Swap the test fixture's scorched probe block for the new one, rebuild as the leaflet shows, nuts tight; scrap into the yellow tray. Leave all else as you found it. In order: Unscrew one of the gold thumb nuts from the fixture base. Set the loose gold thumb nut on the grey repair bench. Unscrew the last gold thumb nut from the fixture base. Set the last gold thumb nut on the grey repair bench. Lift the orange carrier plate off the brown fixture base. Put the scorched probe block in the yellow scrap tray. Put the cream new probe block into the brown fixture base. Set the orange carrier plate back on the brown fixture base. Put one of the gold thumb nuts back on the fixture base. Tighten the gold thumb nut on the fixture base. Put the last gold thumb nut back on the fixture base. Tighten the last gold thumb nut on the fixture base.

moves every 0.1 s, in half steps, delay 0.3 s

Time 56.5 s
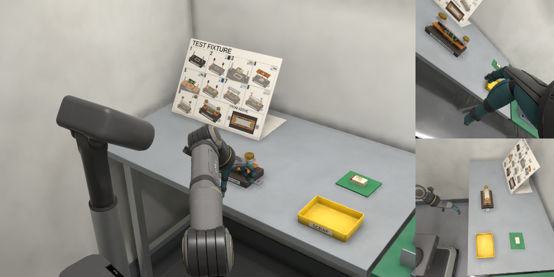C530 R508698526500600500575500567081t513490603i518589604m503590605e491664429

R502500500
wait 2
R502500500e500490498
Re499482496
Re499472496
Re499468496
Re499464496
Re499460496
R502502500e499454496
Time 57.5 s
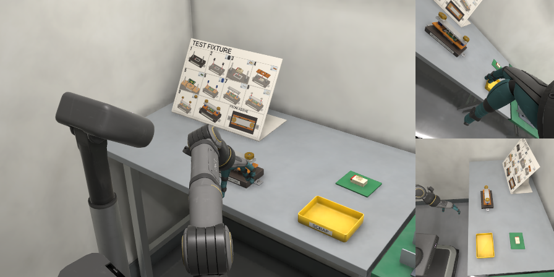C530 R508698526500600500575500566081t513490603i518589604m503590605e491661429

Re500450498
Re500446498
Re500444500
Re500442502
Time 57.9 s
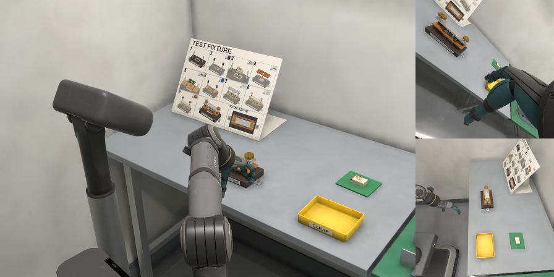C530 R508698526500600500575500566081t513490603i518589604m503590605e491654428

Re501442504
Re499442506
Re499442506
Re500442508
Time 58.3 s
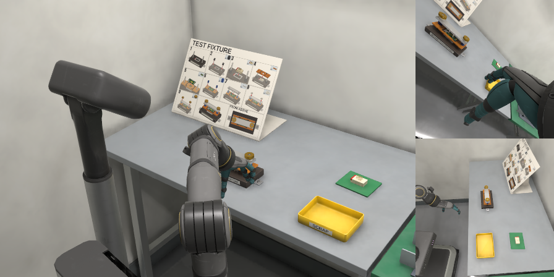C530 R508698526500600500575500566081t513490603i518589604m503590605e491647428

R502498500e502442510
Re503442512
Re503442514
Re501446514
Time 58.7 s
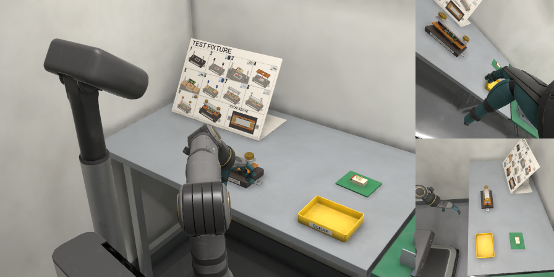C530 R508698526500600500575500566081t513490603i518589604m503590605e491636430

Re501454514
R502498500e501460512
Re502468510
Re502474510
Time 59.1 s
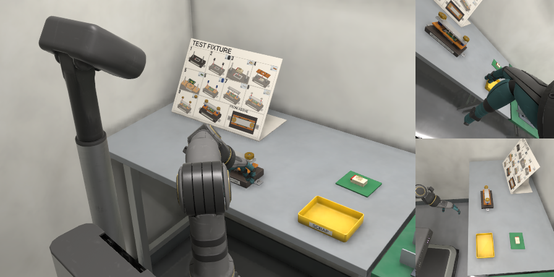C530 R508698526500600500575500566081t513490603i518589604m503590605e492627432

hold
Re501486504
hold
hold
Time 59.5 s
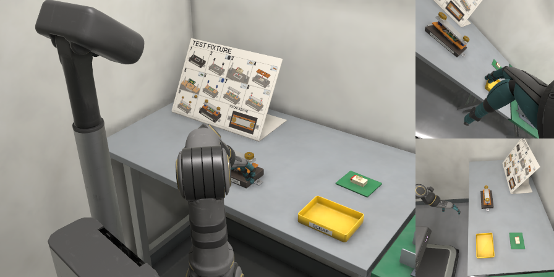C530 R508698526500600500575500567081t513490603i518589604m503590605e492623433

hold
hold
B501501501
B505508505
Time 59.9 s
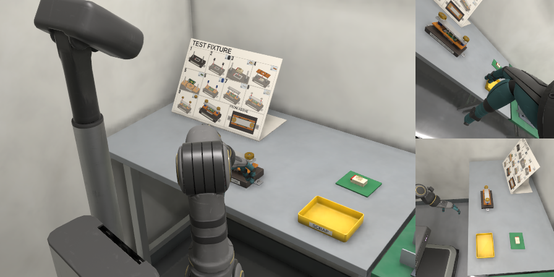C530 R508698526500600500575500566081t513490603i518589604m503590605e492622434

B512520512
B520534520
B526545526
B530551530
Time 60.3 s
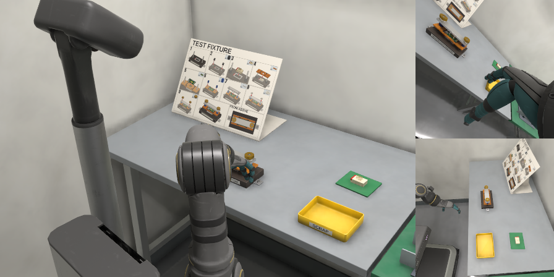C530 R507698528500600500574500567081t513490603i518589604m503590605e492622435

B532554533
B532554533
B529550530
B524542524
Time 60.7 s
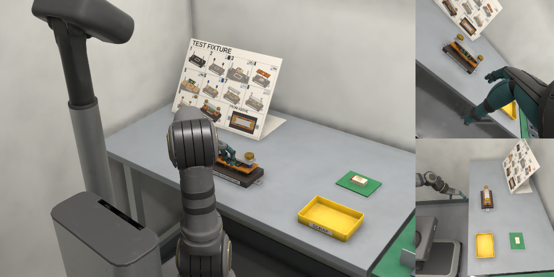C530 R492698554500600500568500573081t513490603i518589604m503590605e485622461

B518530518
B511517510
hold
hold
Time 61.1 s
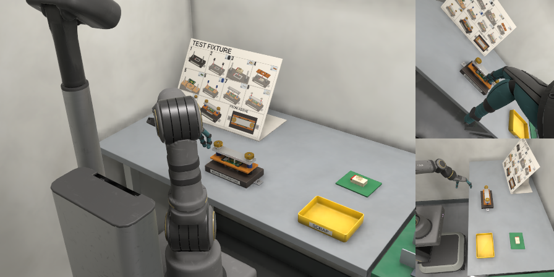C530 R478698575500600500563500578081t513490603i518589604m503590605e478622480

hold
hold
hold
hold
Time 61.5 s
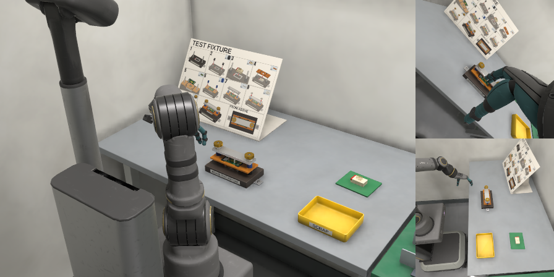C530 R477698576500600500562500578081t513490603i518589604m503590605e477622482

hold
hold
Ri501500500m501500500
Ri502500500
Rm502500500
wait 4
R510498510t500502501i500495501m500497500
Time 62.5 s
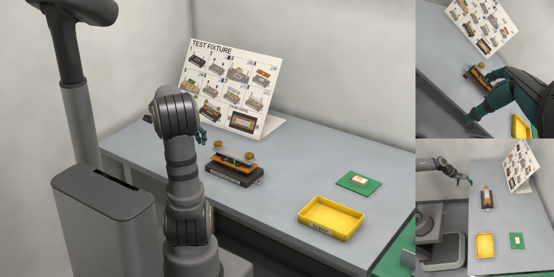C530 R477698576500600500562500578081t513490603i520589604m505590605e477622482

R519496522t500508501i500489501m500492500
R536494541500498500500t500512501i500486501m500488500
R547492557500496500500t500512501i500488500m500488500
R561488575500494500500i500489500m500488500
R569486583500492500500t500506499i500491500m500488500
R569486581502492500500t500503498i500496500m500493500
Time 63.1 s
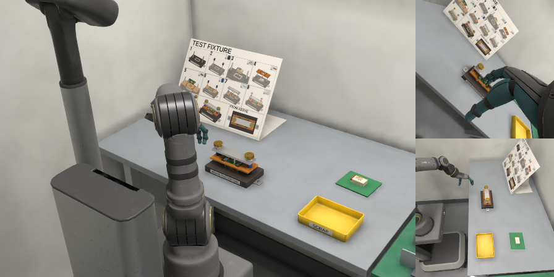C530 R480697580500600500562500579069t513497604i520577606m505580605e478622486

R563488572502492500500t500507499i500497500m500495500
R549490557t500503500i500497500m500497500
R538492545t501519498i499488498m500489497
R528494533t500503500i500499500m500498500
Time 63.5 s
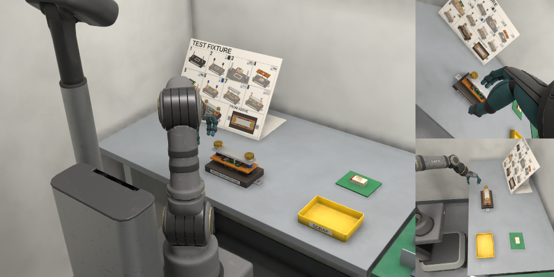C530 R489696591500600499559501581050t513505605i520567606m505569605e480623494

R522496524t500510499i500497499m500496499
Rt499496500i501506500m500504501
Ri501503500
Rm500503501
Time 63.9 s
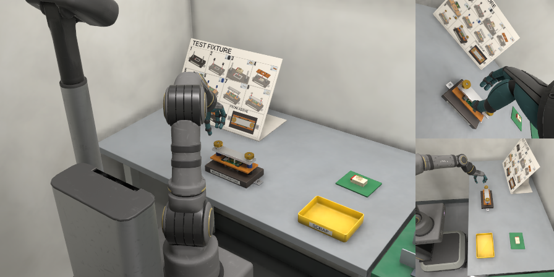C530 R495694599500600500557500582031t513517604i519560605m505561604e482625501

hold
hold
R502512510
R502526520500506500500
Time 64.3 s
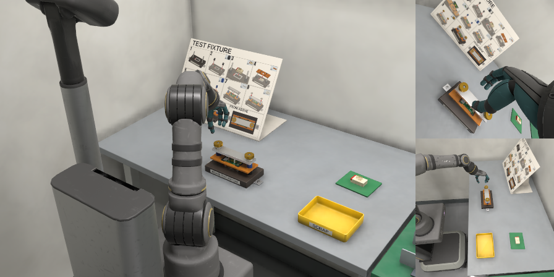C530 R497694601500600500557500582039t512514604i520565605m505565605e482626502

R502544530500520500500
R502556536500534502500
R501564535500544500500
R501566533500544500500
R502564526502536500500
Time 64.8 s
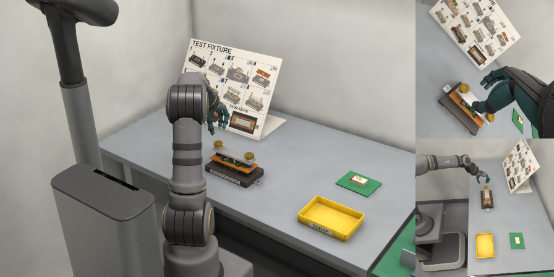C530 R497697603500600500559500580039t512514604i520565605m505565605e482627506

R502558518502524500500
R502548510
R501536504
R502522502
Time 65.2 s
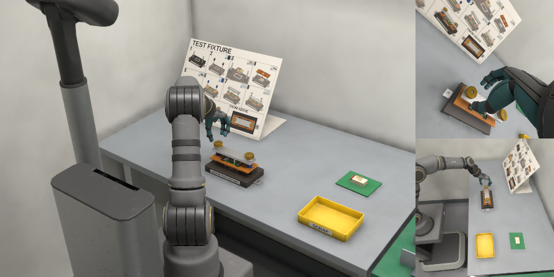C530 R497709609500600500577500563039t512513604i520565605m505565605e480634518

hold
hold
hold
hold
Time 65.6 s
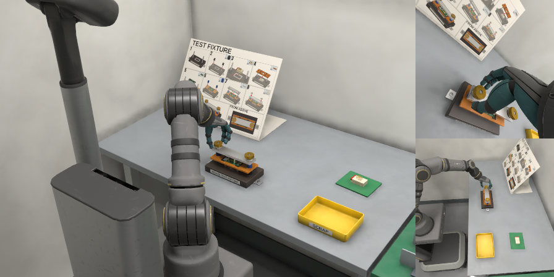C530 R497715610500600500580500561039t512513604i520565605m505565605e479636520

hold
hold
R502498500
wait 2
R504498499t500501500m500499500
R506498501500502500500t501508500i499497500m500496499
Rt500502500i500498500m500498500
Rt500504500i500496500m500495500
Rt500503500i500496500m500496500
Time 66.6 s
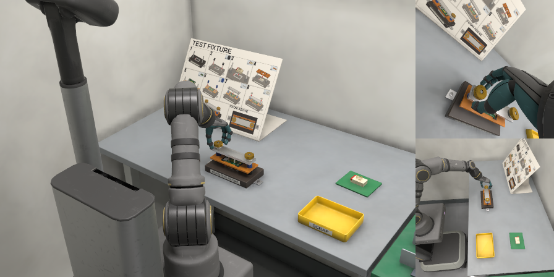C530 R497715610500600500580500561039t512514604i520565605m505565605e479636520

Ri500496500m500495500
Rt500503500i500496500m500495500
Rt500498500i500496500m500495500
Ri500496500m500495500
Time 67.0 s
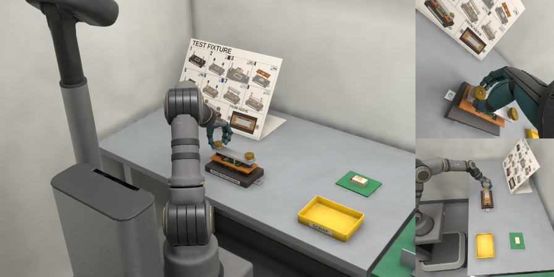C530 R498715610500600500580500560029t513519604i520561605m505560605e479636521

Ri500501500m500495500
Rt500502500i500499500m500499500
Rt501514497i499494498m500495497
Rt502524493i498488497m499490495
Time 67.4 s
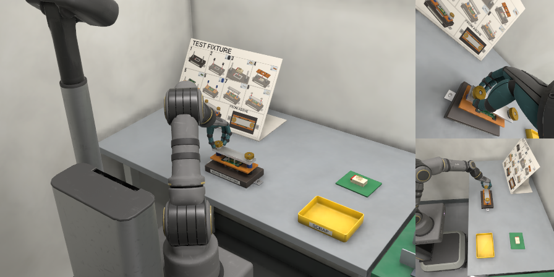C530 R498715611500600500580500560026t513518604i520558605m505554606e479636521

R500498500500492500500t502521494
R502498500500458500500
R502498500500416500500t501518495
R502500498498384502500
R500502498498370502500m501492497
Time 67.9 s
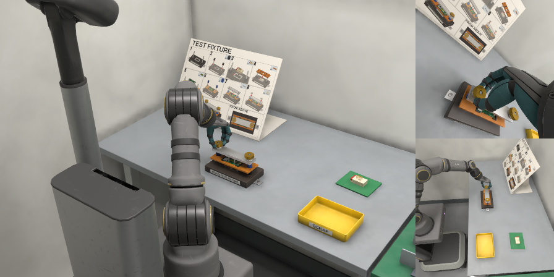C530 R498715610500600500579500561021t513521604i520557605m505553604e480635520

R498502498500368500500t500519494i499487497
R498500498502370500500t500517495i499488497m500492497
R498496498504400501500t500507499i500494499m500496499
R500496498503438503500t501499500i499500500m499499500
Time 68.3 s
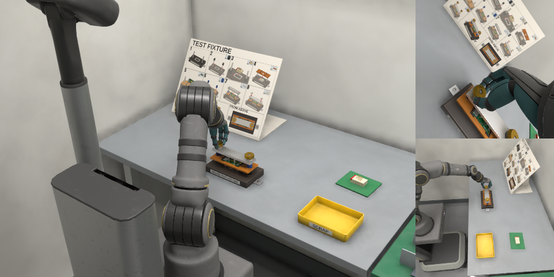C530 R498715610500600498539502592020t514523604i519558605m504552604e488633516

Rt501498500i499501500m500500499
Rt501498500i499501500m500501499
Rt500498500i500502500m500501499
Rt500495500i500504500m500504500
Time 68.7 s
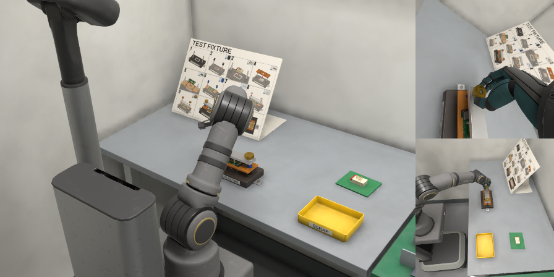C530 R498715611501600500482500598022t513522604i520559606m504554605e507638513

Rt500490500i501510499m500513500
Rt500489500i501510499m501518500
Rt500491500i501506499m501514500
Ri500502500m501505500
